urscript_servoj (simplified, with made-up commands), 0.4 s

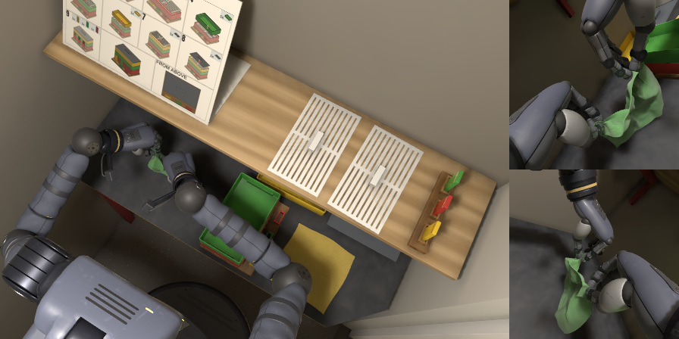R joints 50 0 -74 98 24 -67 35, 433 213 922, 11 15 -98, 59 78 18, 0, tips 17 43 122, 20 57 125, 3 45 125, -12 47 122, -28 49 109. L joints -6 35 12 114 64 -67 -31, 470 309 889, 19 -14 -97, -79 56 -24, 0, tips 15 -34 124, 21 -49 125, 4 -46 125, -13 -47 122, -27 -49 109. Torso joints 725. Base. Camera 160 -166 2115, 31 16 -94, 51 -86 3
right: servoj([0.8641, -0.0046, -1.2950, 1.7061, 0.4213, -1.1673, 0.6034])
right: rq_move(255)
right: set_thumb([0.017, 0.043, 0.122])
right: set_index([0.020, 0.057, 0.125])
right: set_middle([0.003, 0.045, 0.125])
right: set_ring([-0.012, 0.047, 0.122])
right: set_little([-0.028, 0.049, 0.109])
left: servoj([-0.0998, 0.6186, 0.2131, 1.9965, 1.1151, -1.1615, -0.5342])
left: rq_move(255)
left: set_thumb([0.015, -0.034, 0.124])
left: set_index([0.021, -0.049, 0.125])
left: set_middle([0.004, -0.046, 0.125])
left: set_ring([-0.013, -0.047, 0.122])
left: set_little([-0.027, -0.049, 0.109])
set_torso([0.725])
set_base([0.000, 0.000, 0.0000])

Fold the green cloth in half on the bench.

right: servoj([0.9205, -0.0793, -1.3615, 1.6735, 0.4204, -1.2651, 0.7451])
right: set_thumb([0.017, 0.055, 0.117])
right: set_index([0.020, 0.048, 0.121])
right: set_middle([0.004, 0.041, 0.122])
right: set_little([-0.027, 0.050, 0.109])
left: servoj([-0.0213, 0.6751, 0.1759, 1.8680, 1.3278, -1.2218, -0.7800])
left: set_thumb([0.016, -0.042, 0.122])
left: set_index([0.020, -0.044, 0.123])
left: set_middle([0.004, -0.045, 0.124])
left: set_ring([-0.013, -0.048, 0.122])
